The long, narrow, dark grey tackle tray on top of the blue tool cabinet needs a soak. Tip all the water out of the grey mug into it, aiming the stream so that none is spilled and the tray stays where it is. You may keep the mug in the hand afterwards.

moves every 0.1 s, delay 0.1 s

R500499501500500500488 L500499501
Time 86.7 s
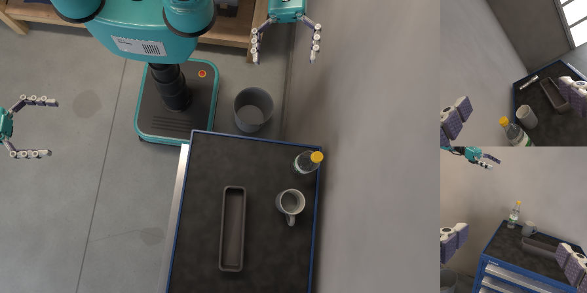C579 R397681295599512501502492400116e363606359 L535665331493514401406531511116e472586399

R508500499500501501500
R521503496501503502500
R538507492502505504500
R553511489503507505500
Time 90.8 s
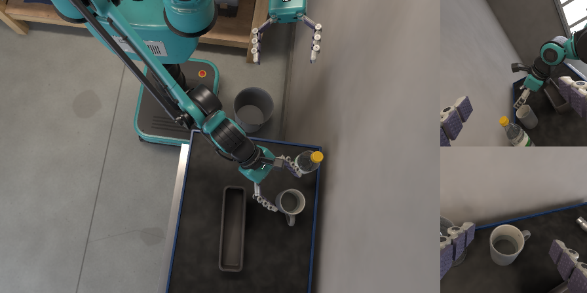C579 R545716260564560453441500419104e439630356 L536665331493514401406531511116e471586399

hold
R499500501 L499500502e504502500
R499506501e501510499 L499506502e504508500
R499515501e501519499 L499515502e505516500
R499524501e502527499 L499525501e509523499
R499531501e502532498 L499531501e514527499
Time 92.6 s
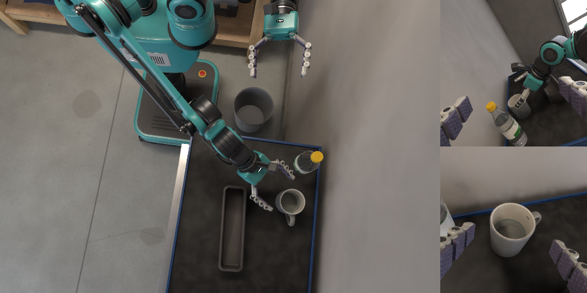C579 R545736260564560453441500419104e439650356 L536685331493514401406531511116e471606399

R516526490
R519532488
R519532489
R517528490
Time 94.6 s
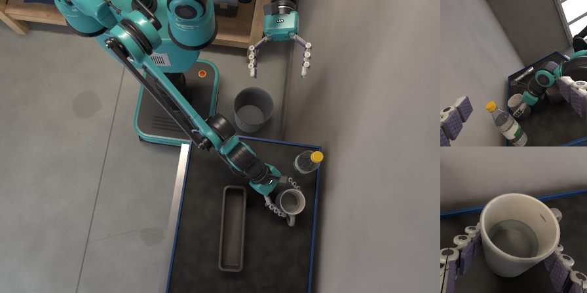C579 R555753253564560452441499419075e446671350 L536685331493514401406531511116e471606399

hold
R499490501
R498482500
R493468498499499501500
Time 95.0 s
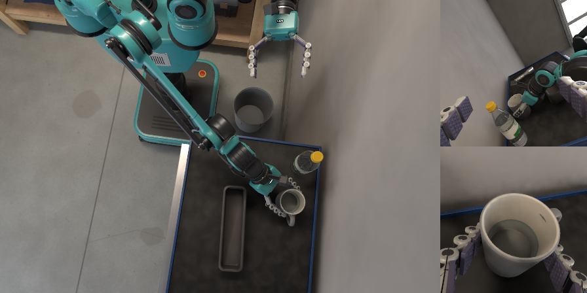C579 R555753253564560453441500419075e446671350 L536685330493514401406531511116e471606399

R487458495498497503500
R476452489496493507500
R465451483493490511500
R455458477491487514500
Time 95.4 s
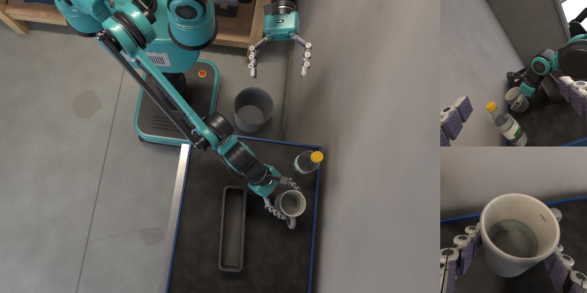C579 R552742251564562454443496418075e443663351 L536685331493514401406531511116e471606399

R448466473490485516500
R444475470491485517500
R442482469491485517500
R440489468491485517500
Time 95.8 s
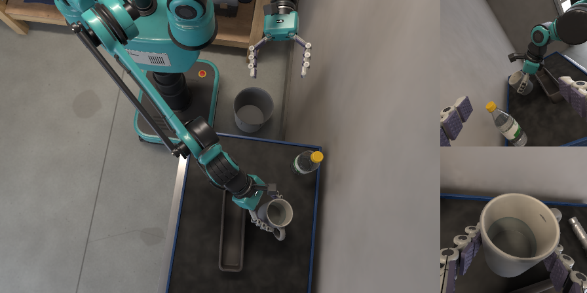C579 R537731242559568457459479411075e435655348 L536685330493514401406531511116e471606399

R439494468490485516500
R439498467490486516500
R440501468491487515500
R445503471492488514500
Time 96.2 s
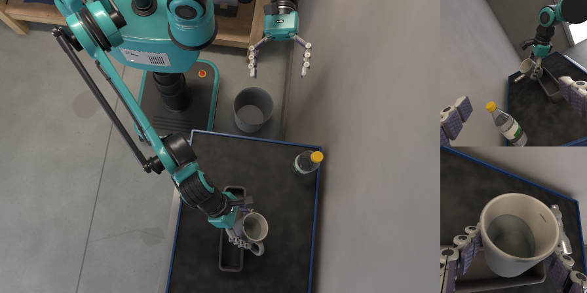C579 R517729231553574459480464409075e428654344 L536685330493514401406531511116e471606399

R452504475493490512500
R462504481494492510500
R471503486496494507500
R482501492
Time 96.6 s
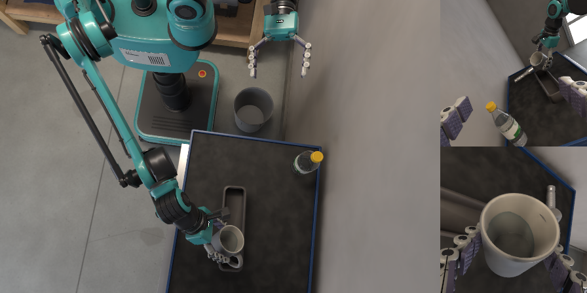C579 R501731221547578459497455411075e423656340 L535685330493514401406531511116e471606399

hold
hold
R499497502499500501500
R499496502
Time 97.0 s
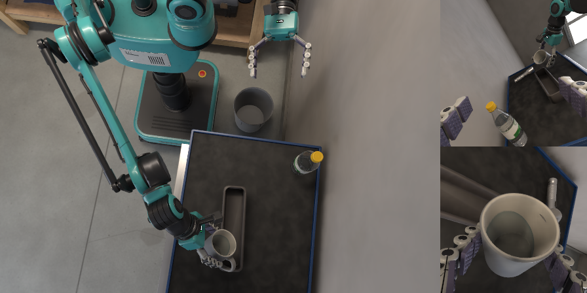C579 R497732219546579459502453412075e421657338 L536685330493514401406531511116e471606399

hold
hold
R498498502496500503500
R498500501493500507500
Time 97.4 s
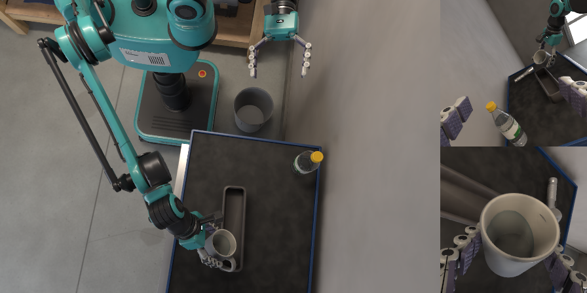C579 R497732219545579459502453412075e422657338 L536685330493514401406531511116e471606399

R499503502488500511500
R499506502485500515500
R499509502484500517500
R500509502483500517500
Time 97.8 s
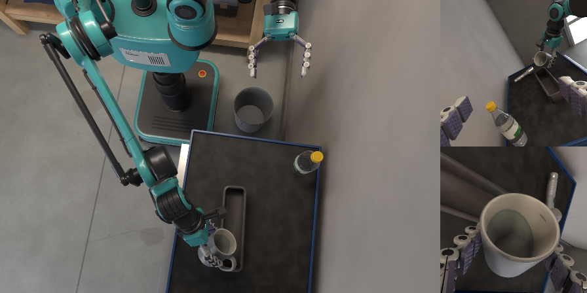C579 R497734219537578450507444417075e424655341 L536685330493514401406531511116e471606399

R500507502483500517500
R500505503484500516500
R500502504486500514500
R501501504489500511500
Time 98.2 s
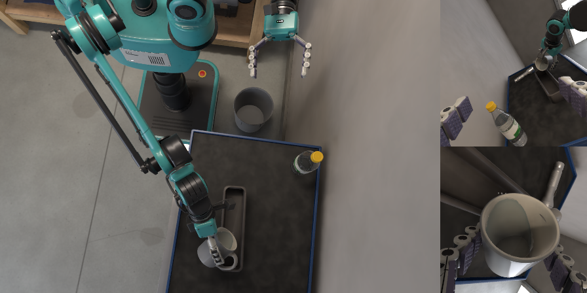C579 R497738219523573436519432429075e429655344 L536685330493514401406531511116e471606399

R501500503491500509500
R501499503492500508500
R500498503493500507500
R501498503493500507500
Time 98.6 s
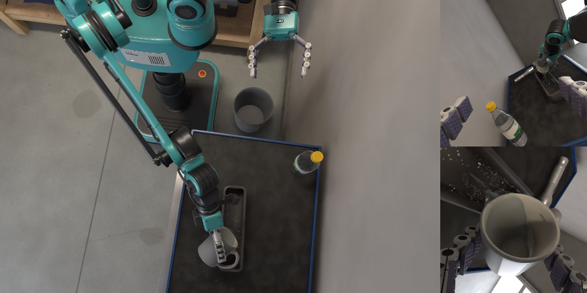C579 R498739220514568428528427437075e432656345 L536685330493514401406531511116e471606399

R501498503493500507500
R501498503493500507500
R500498504493500507500
R501498504493500507500
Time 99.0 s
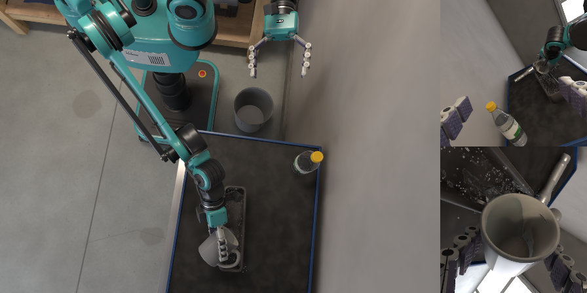C579 R498739220509563423534425443075e434657346 L536685330493514401406531511116e471606399

R501497504492500508500
R502497504491500509500
R502497505489500511500
R504497506487500512500
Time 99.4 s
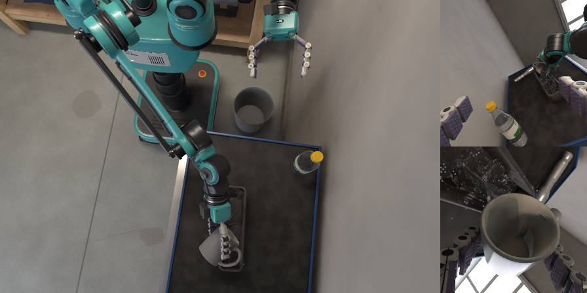C579 R499739221504557418540424450075e436659347 L536685330493514401406531511116e471606399

R505496507486500514500
R505494507486501514500
R505493507486501514500
R505492507486500514500
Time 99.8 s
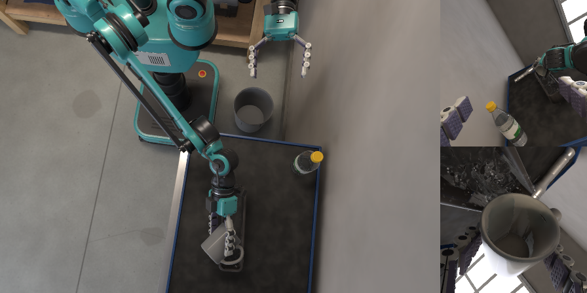C579 R500739222497544410552424461075e441663349 L536685330493514401406531511116e471606399

R504493507487500513500
R504493507488500512500
R503495505
hold
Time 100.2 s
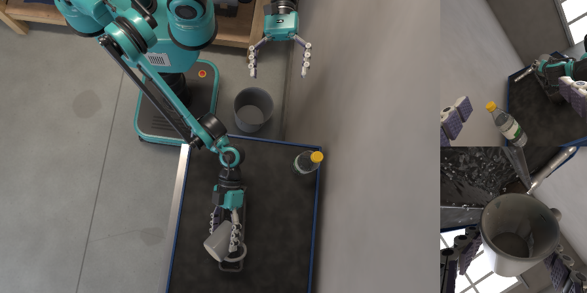C579 R502737224491529405563427472075e445668350 L536685330493514401406531511116e471606399

R500497502498500501500
hold
hold
hold
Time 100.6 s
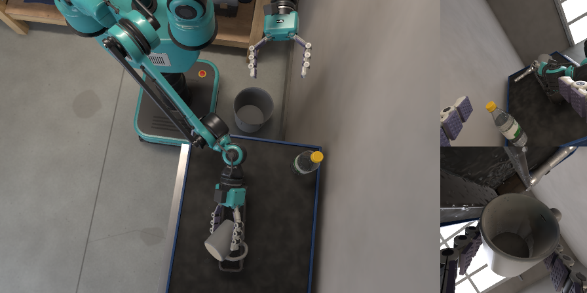C579 R503737224490525404565429474075e446670350 L536685330493514401406531511116e471606399

hold
hold
hold
R499497502503501496500
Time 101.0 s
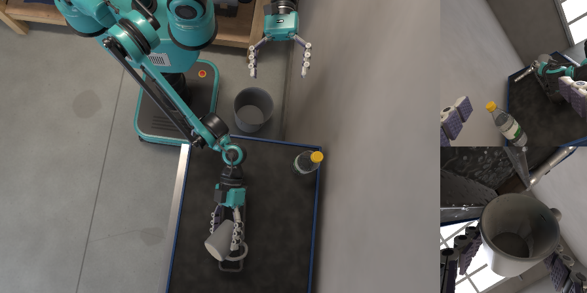C579 R503737224490525404565429475075e446670350 L536685330493514401406531511116e471606399

R499496502506501491500
R499494502509502486500
R499492502511503483500
R499489502512503481500
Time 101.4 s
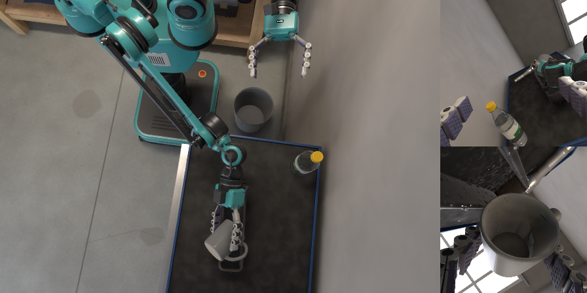C579 R503737225491531405559425470075e445667350 L536685330493514401406531511116e471606399

R499487502513503480500
R499486502513503480500
R499487502512503480500
R500489502512503480500
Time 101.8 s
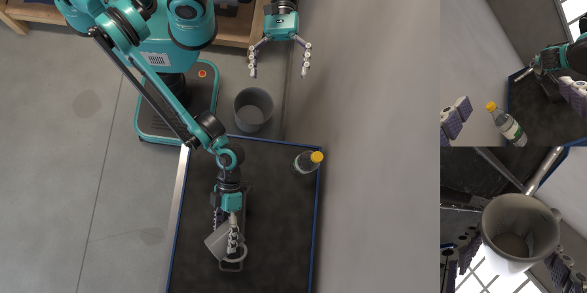C579 R503734225496546412541420456075e441660351 L536685330493514401406531511116e471606399

R500492502512503479500
R500494502513503480500
R500495502513503480500
R500494502513503480500
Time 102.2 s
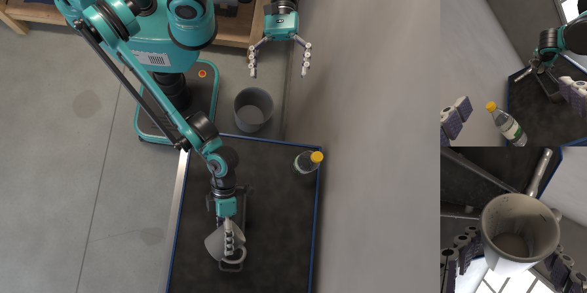C579 R503732225505559419520420443075e437654350 L536685330493514401406531511116e471606399

R500493502512503480500
R500492503512503479500
R499493503512503479500
R499494502513503480500
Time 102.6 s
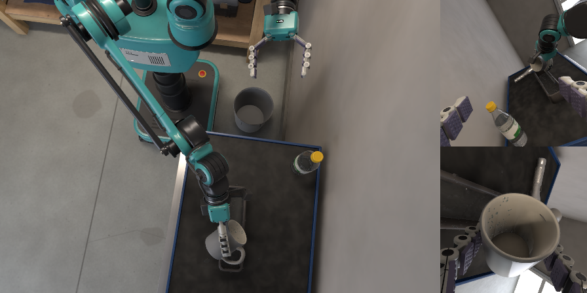C579 R504731225517568429501427431075e432651349 L536685330493514401406531511116e471606399

R500495502513503480500
R500496502513503480500
R500497502513503480500
R500499502512503480500
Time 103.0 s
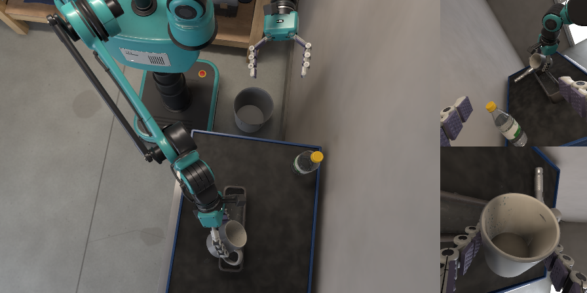C579 R504730225530573439483441421075e428649348 L536685330493514401406531511116e471606399

R500500502512503480500
R500499502512503479500
R500497502513503479500
R499495502513503479500
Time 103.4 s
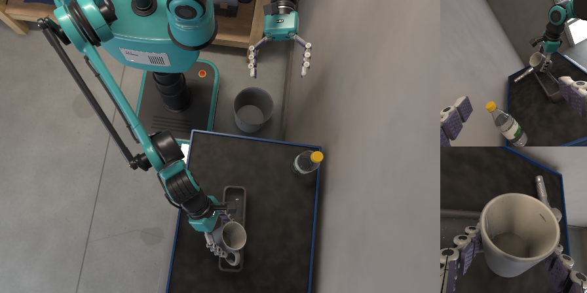C579 R504731226545573448468458415075e424649345 L536685330493514401406531511116e471606399

R499494502513503480500
R499493502513503480500
R500492502512502480500
R500493502511502482500
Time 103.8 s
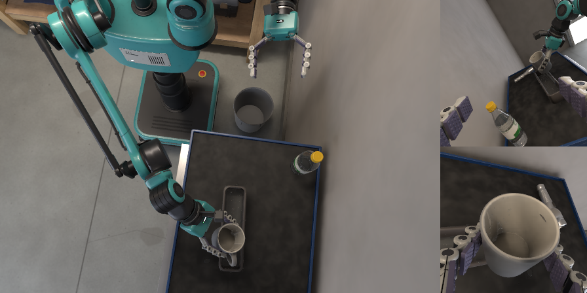C579 R504730226559568457458480411075e421651342 L536685330493514401406531511116e471606399

R500494502509502485500
R499495502
R499496502503501495500
hold
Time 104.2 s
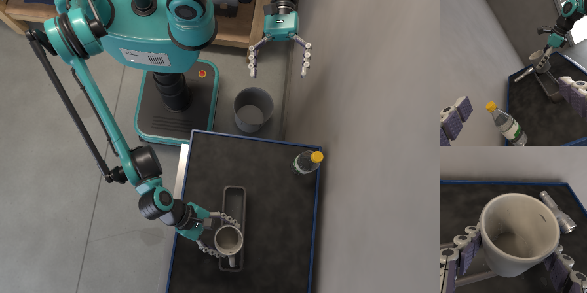C579 R505729226570561463454498411075e418652340 L536685330493514401406531511116e471606399

hold
hold
hold
hold
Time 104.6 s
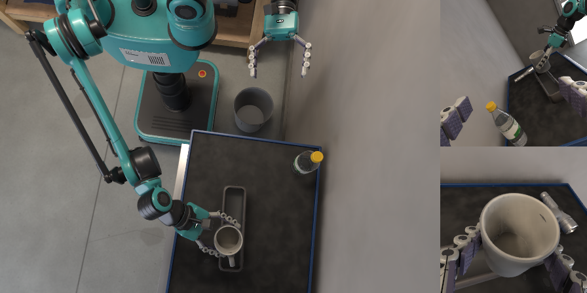C579 R505728226571560463454500411075e418653339 L536685330493514401406531511116e471606399

hold
hold
hold
hold
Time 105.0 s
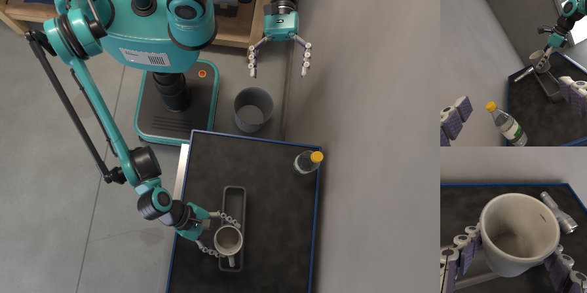C579 R505728226571560463454500411075e418653339 L536685330493514401406531511116e471606399

hold
hold
hold
hold
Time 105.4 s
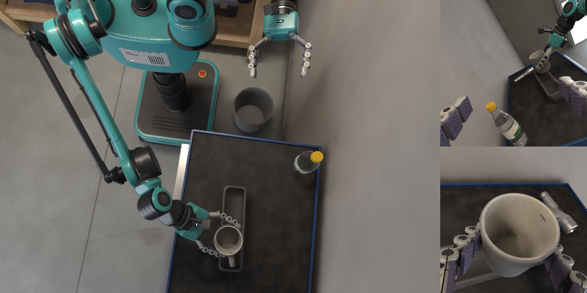C579 R505728226571560463454500411075e418653339 L536685330493514401406531511116e471606399

hold
hold
hold
hold
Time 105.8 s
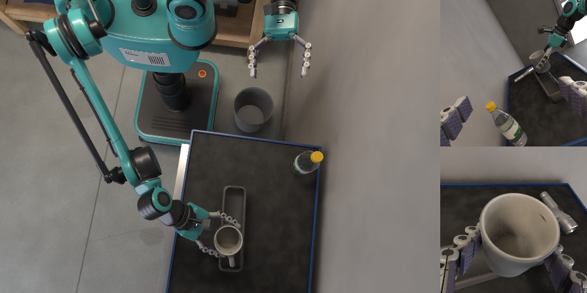C579 R505728226571560463454500411075e418653339 L536685330493514401406531511116e471606399

done
